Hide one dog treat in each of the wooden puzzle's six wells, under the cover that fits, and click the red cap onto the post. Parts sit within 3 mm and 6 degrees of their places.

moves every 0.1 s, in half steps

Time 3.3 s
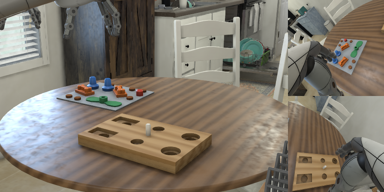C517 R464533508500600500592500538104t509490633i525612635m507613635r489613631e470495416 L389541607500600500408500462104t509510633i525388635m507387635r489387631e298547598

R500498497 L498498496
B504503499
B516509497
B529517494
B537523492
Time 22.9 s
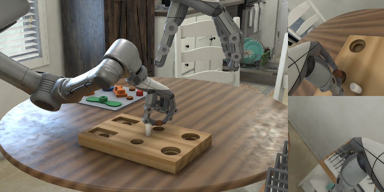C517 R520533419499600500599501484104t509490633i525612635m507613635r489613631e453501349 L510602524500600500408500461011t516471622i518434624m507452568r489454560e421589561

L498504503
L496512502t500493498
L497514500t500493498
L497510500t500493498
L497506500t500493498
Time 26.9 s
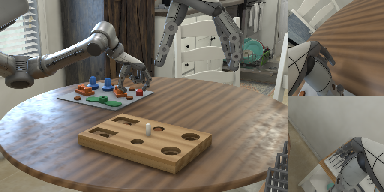C517 R520533420499600500599501484104t509490633i525612635m507613635r489613631e453501349 L490600602499600500403499474035t513485626i516414626m507453580r489457571e385582603

L474510591
L479514577501504498500
L485518554501504498500
L491520528
L494516511500502500500
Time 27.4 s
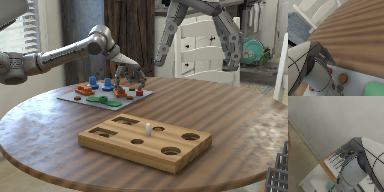C517 R520533420499600500599501484104t509490633i525612635m507613635r489613631e453501349 L486605618499600500403499478035t514485626i516414626m507453580r489457571e378580608

hold
hold
L498498499
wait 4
L500498497
hold
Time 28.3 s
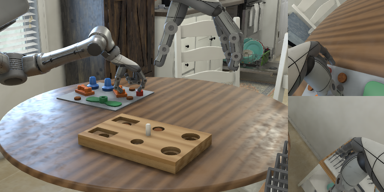C517 R520533420499600500599501484104t509490633i525612635m507613635r489613631e453501349 L486605617499600500402499478035t514485626i516414626m507453580r489457571e377581608

hold
hold
L497512500t501497497i500504497
L497526500t501493496i500507497
L497532500t502491497i501510498
L499526502t501491499i501510500
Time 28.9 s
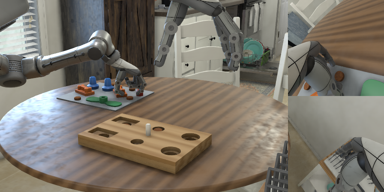C517 R520533420499600500599501484104t509490633i525612635m507613635r489613631e453501349 L486610617499600500402499478025t515479622i517421624m507453580r489457571e377583607

L497518500i501511500
L498508499t500496500i501510500
L498502499t501496500i501506500
Lt501494500i501504500
Lt500499500i500501500
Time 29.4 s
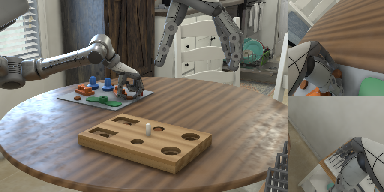C517 R520533420499600500599501484104t509490633i525612635m507613635r489613631e453501349 L486613617499600500402499478012t516471622i518433624m507453580r489457571e376584606

Lt500498499i501505498m500500499r500500499
L498496499t500495498i501508496m500500496r500500497
L497480498t500494498
L496460492t501493498m500500496r500500497
L493450470500508500500t501493498i501506498m500500497r500500497
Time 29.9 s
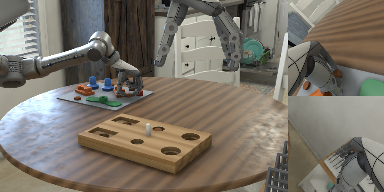C517 R520533420499600500599501484104t509490633i525612635m507613635r489613631e453501349 L486609617500600500402500478011t516471622i519435623m507453576r489457568e376582607

L490446447500516500500t501493498m500500497r500500497
L486452422500522500500t500493498m500500497r500500497
L483464402500528500500
L481476393500530500500t500493499m500500497r500499497
L479482392499532502500
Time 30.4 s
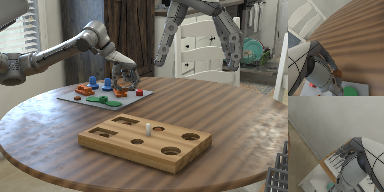C517 R520533420499600500599501484104t509490633i525612635m507613635r489613631e453501349 L482598595500600501400500499011t516471622i519435623m507453572r489456564e376581608

L480488390497532500500t500493499m500499497r500499498
L480492390497530500500
L480496390499530502500t501493498m500499498r500499498
L481496388499532502500
L481498388497532500500
